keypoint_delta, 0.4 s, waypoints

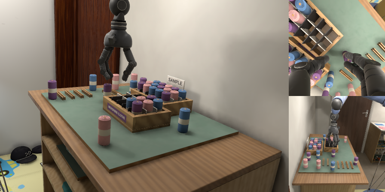R -96 199 964, 1 100 -1, -96 1 28, 45, tips 0 -34 176, 15 33 178, -15 33 178. Base. Camera 339, 2 28 96, 100 -8 0

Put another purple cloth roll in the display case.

R464518531493500504501498500t500500501i500500500m500500500 B500500500
